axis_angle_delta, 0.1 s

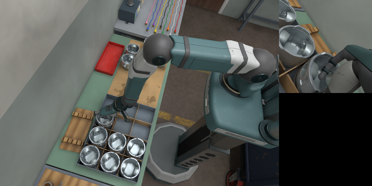R 556 137 106, -1 -5 -100, 95 31 -3, 59, tips 16 9 125, 20 48 120, 4 117 123. Base. Camera 391 491 1069, 3 -51 -86, -96 -27 12

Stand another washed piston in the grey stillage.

position: -0.1 -0.1 -1.8; rotation: 0.39 -0.20 -0.90 1.0; gripper: 4.4; thumb: -0.1 2.5 -0.4; index: 0.0 0.0 -0.1; middle: 0.0 -2.3 0.4
